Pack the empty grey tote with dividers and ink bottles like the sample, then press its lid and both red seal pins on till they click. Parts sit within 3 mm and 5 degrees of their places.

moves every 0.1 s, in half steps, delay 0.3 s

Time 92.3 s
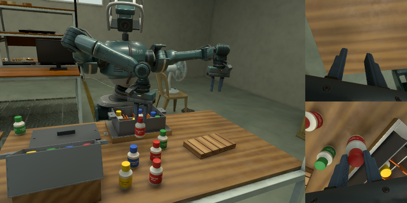C519 R492584453500600500405500532027e420508463 L588570516500600500400500497033e590526591

R515464595
R517492610
R517506615e530474521
R518506617501500499500e537472525
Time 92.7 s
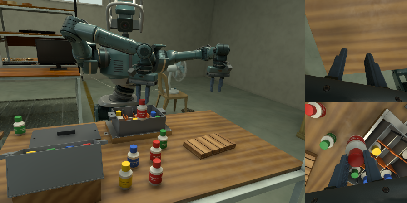C519 R494571462500600499405500532027e420500467 L588570516500600500400500497033e590526590

R517506618e541474530 L500500500
R517508618e547480533
R517506612e551482534
R516506605e551484537
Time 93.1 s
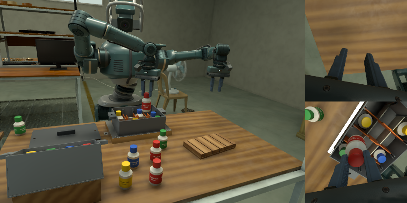C519 R498572490500600500405500532027e428493473 L588570516500600500400500497033e590526591

R514504583e541486533
R509504557
R505500528
hold
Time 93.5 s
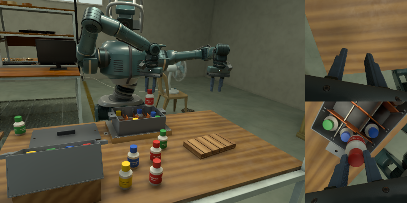C519 R501573511500600500405500532027e438490481 L588570516500600500400500497033e590526590

hold
hold
hold
R497520500
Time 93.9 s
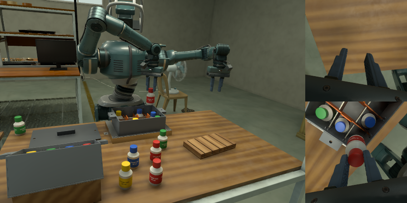C519 R501573515500600500405500532027e440489482 L588569516500600500400500497033e590526590

R496542501
R494564503
R499576501
R500582500
R500580500e535528503
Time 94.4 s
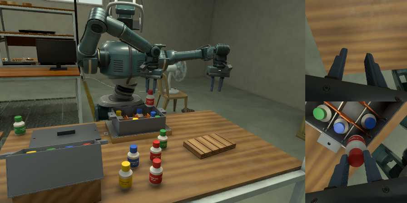C519 R501578515500600500405500532027e442490482 L588569516500600500400500497033e590526590

R500570500e532524505
R500556500
R500534500
R500516500500500500510
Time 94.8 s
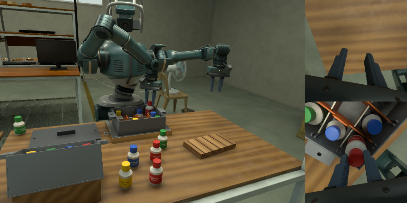C519 R501596515500600500405500532027e450498481 L588569516500600500400500497033e590526590

R500504500500500500506
hold
hold
R500500500
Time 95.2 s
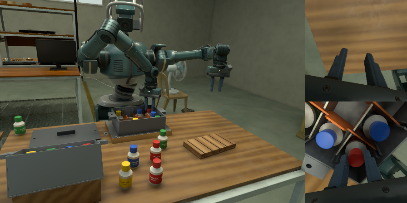C519 R501603515500600500405500532035e453501482 L588569516500600500400500497033e590526590

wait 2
R500476500
R502452496
R508438471
R516442441500500500504
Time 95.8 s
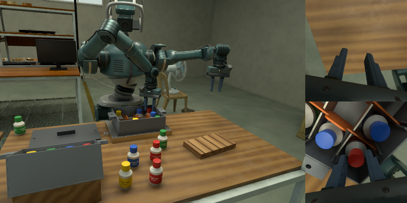C519 R501603515500600500405500532033e452500481 L588570516500600500400500497033e590526590

R525464409
R530492388500500500504
R530506377e486536470
R532508375e491536476
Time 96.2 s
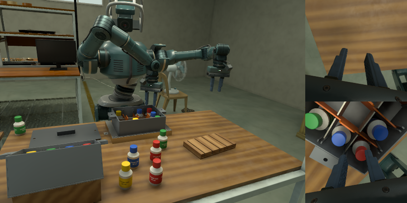C519 R502591509500600500405500532036e446497479 L588569516500600500400500497033e590526590

R532506375500500500500
R531506378500500500505
R531506381
R530506388
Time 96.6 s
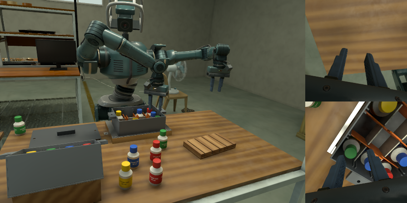C519 R510591481500600500405500532040e441507471 L588570516500600500400500497033e590526590

R525506412
R518504440
R511500471
hold
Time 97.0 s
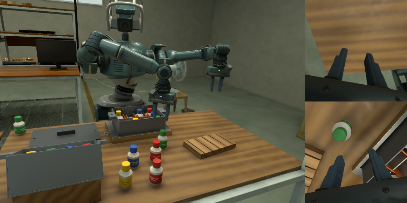C519 R515592459500600501405500532045e443515469 L588569516500600500400500497033e590526590

hold
R500500500
R500504500
R501520499
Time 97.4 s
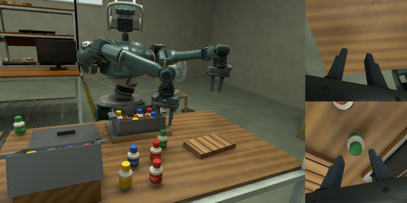C519 R517592451501600500405500532045e446519469 L588569516500600500400500497033e590526590

R503538500499500501495
R501550501
R501548501500498500492
R501534501e507514502
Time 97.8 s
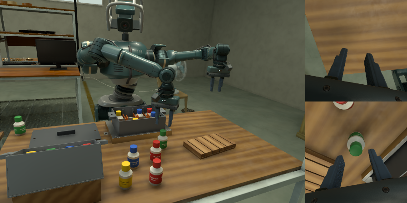C519 R517594451501600500405501532045e446520469 L588569516500600500400500497033e590526590

R500516500500500500485
R500504500
hold
hold
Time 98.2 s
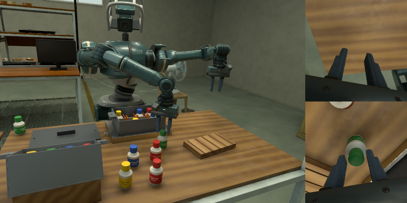C519 R518604451500600500405500531032e449525469 L588569516500600500400500497033e590526590

R500502500500500500494
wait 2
R500476500
R500448500
R500416500
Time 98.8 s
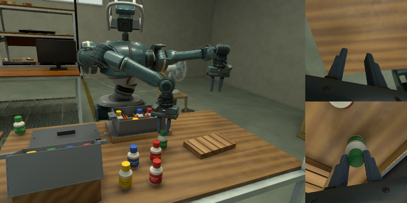C519 R518604451500600500405500531027e449525469 L588569516500600500400500497033e590526590

R499398501
R491388505
R480394513
R448424535e441432498
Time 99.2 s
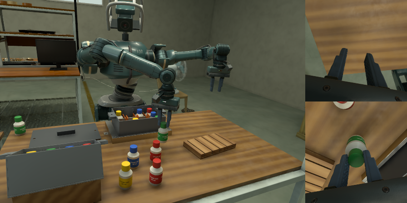C519 R518588451500600500405500531027e446517470 L588569516500600500400500497033e590526590

R414460555e413432491
R393490567e396442490
R388504571e396456493
R390510572e401464499
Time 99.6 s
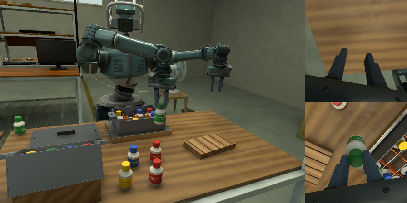C519 R510573456500600499405500531027e439507470 L589570516500600500400500497033e590526590

R391508571e406470505
R391508571e409476511
R398510567e416482512
R419508554
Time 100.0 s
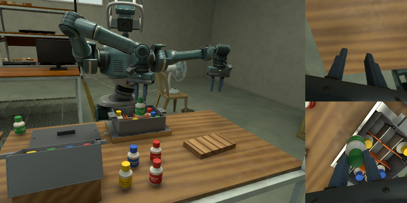C519 R484573473500600499405501531027e413494469 L588569516500600500400500497033e590526590

R443506536
R471504519
R490502507
hold
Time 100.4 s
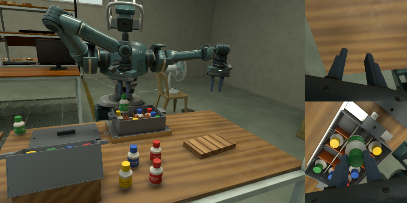C519 R468574484500600500405500531027e400492471 L588569516500600500400500497033e590526590

hold
R501518499
R503540500
R501560501e525516485
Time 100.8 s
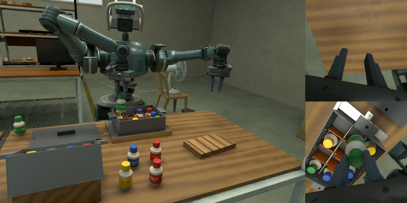C519 R466575485500600500405500532027e397492472 L588569516500600500400500497033e590526590

R500572500e530520483
R500578500e533528480
R500576500e533532480
R500566500e530528483
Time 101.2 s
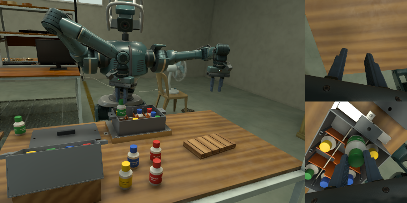C519 R466586485500600500405500532027e402495469 L588569516500600500400500497033e590526590

R500552500e526526487
R500532500e514516492
R500516500500500500510e507508496
R500506500500500500506
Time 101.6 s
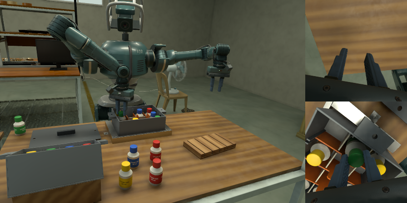C519 R466601485500600500405500532027e409501465 L588569516500600500400500497033e590526590

hold
hold
hold
hold
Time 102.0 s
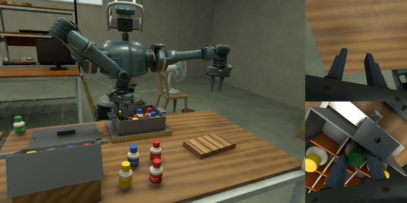C519 R466603485500600500405500532033e410503464 L588569516500600500400500497033e590526590

hold
hold
hold
hold
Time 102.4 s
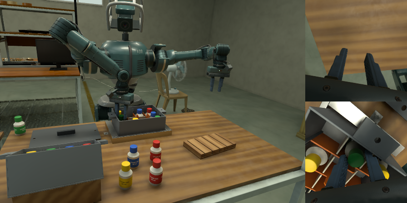C519 R466603485500600500405500532033e410503465 L588569516500600500400500497033e590526590

R500478500
R502456496
R507438478
R514436454500500500503
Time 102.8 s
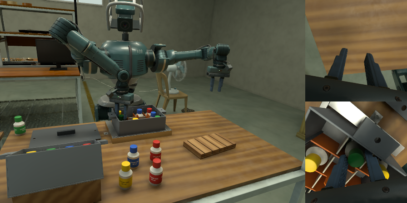C519 R466603485499600500405499532033e410503465 L588570516500600500400500497033e590526590

R524458423
R532488399e505518490
R535506388500500500503e519528485
R537506387500500500505e526532484
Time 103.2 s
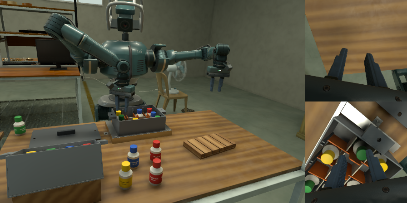C519 R468590479500600500405500531036e404499467 L588569516500600500400500497033e590526590

R535506385e532536484
R537506384
R537506384
R537506387497500500504
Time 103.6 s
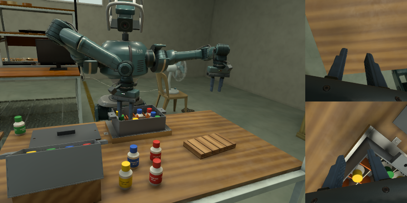C519 R476590452500600501405500532041e408506463 L588569516500600500400500497033e590526590

R535506391
R534506398
R526504419500500500500
R519504444
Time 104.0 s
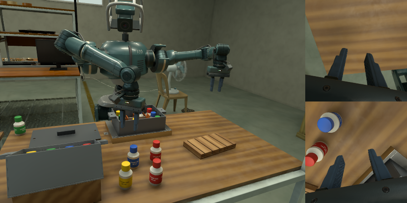C519 R483591431500600500405500531045e416513461 L588569516500600500400500497033e590526590

R511502471
hold
hold
hold
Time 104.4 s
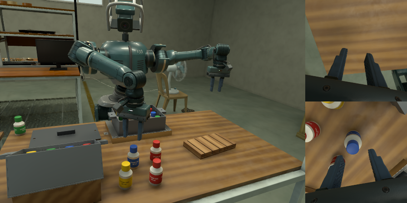C519 R488592415500600501405500531045e429524461 L588569516500600500400500497033e590526590

hold
R503520500
R506540500499502501495
R506552500
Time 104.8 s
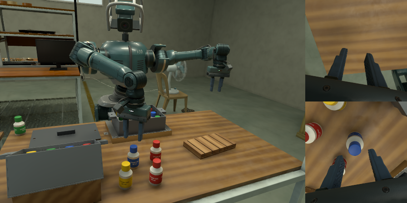C519 R488592415500600500405500531045e429524461 L588569516500600500400500497033e590526590

R503548500500500500497
R500534500
R500518500499500499484
hold
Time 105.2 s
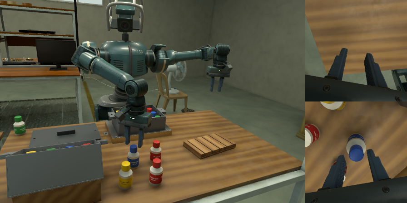C519 R489600415500600500405500532037e431528461 L588570516500600500400500497033e590526590

R500500500500500500500
R500500500
R500500500
hold
